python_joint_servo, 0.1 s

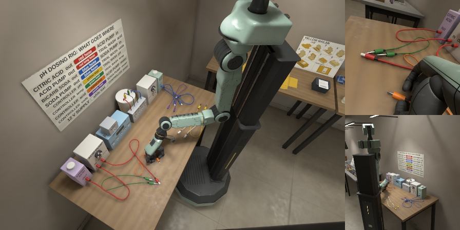R joints -6 -13 103 28 -63 -22, 422 158 857, -17 24 -95, 89 46 -5, 11, tips 22 35 128, 24 77 130, 8 52 89, -13 48 80. Torso joints 807. Base. Camera 394 678 1976, -7 -62 -78, -100 8 3
arm.servo_j([-0.104, -0.233, 1.797, 0.497, -1.107, -0.388])
arm.gripper.move(0.011)
arm.move_thumb(0.022, 0.035, 0.128)
arm.move_index(0.024, 0.077, 0.130)
arm.move_middle(0.008, 0.052, 0.089)
arm.move_ring(-0.013, 0.048, 0.080)
torso.move(0.807)
base.move(0.000, 0.000, 0.000)

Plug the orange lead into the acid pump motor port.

arm.servo_j([-0.101, -0.231, 1.790, 0.497, -1.106, -0.392])
arm.gripper.move(0.008)
arm.move_thumb(0.022, 0.038, 0.128)
arm.move_index(0.024, 0.074, 0.131)
